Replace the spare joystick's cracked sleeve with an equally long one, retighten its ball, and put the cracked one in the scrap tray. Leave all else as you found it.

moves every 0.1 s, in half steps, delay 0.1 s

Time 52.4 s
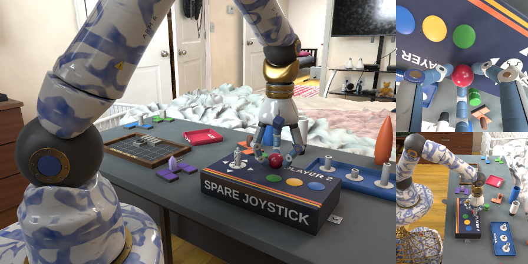C518 R547571412500600500429500571035t500475646i523513646m478512646e499466360

R499456499t500494500i505503500m494503500
R493442502t500492500i506504500m492504500
R476448505t500493501m493504501
R455464510i503502501
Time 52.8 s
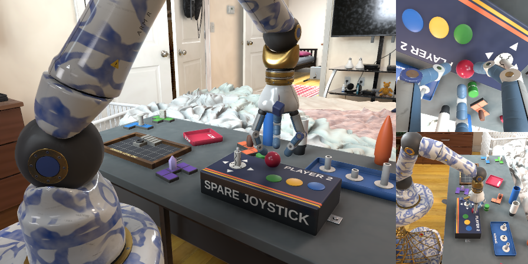C518 R546561412501600500429500571048t500468646i528516646m472515646e493462358

R440482515499500501500t500498501i502501501
R433496516m499501500
R434506515t500499500
R438514513
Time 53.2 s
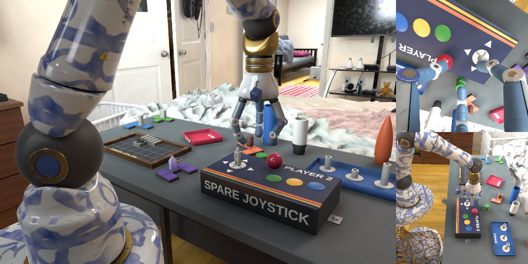C518 R533557416501600500429501571054t500465647i530518647m470517647e484458359

R459526508
R482538505
R496536502
R499528499
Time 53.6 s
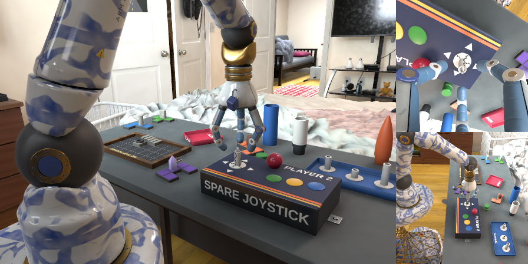C518 R525564417500600500429500571055t500465647i530518647m469517647e485459361

R500514500
hold
hold
hold
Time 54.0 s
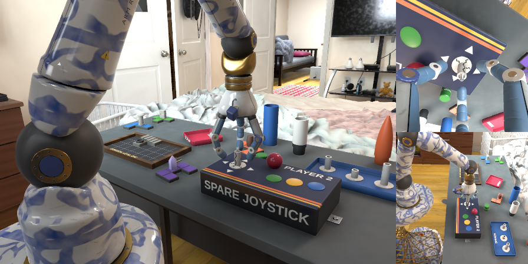C518 R525567417500600500429500571055t500465647i530518647m469517647e486459361

R501500499t500505500i495497500m504498500
hold
R501500499t500505500i495497500m504498500
R501500499500498500500t500505500i495497500m504498500
Rt500505500i495497500m504498500
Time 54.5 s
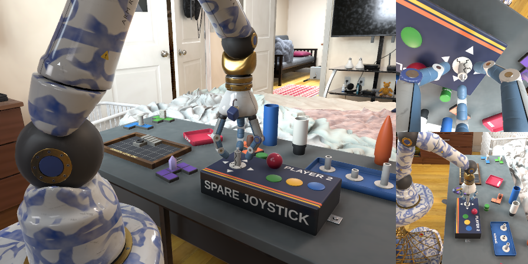C518 R525567417500600500429500570043t500471647i525515647m474515647e486459361

Rt500505500i495497500m504498500
Rt500505500i495497500m504498500
Rt500505500i495497500m504498500
Rt500505500i495497500m504498500
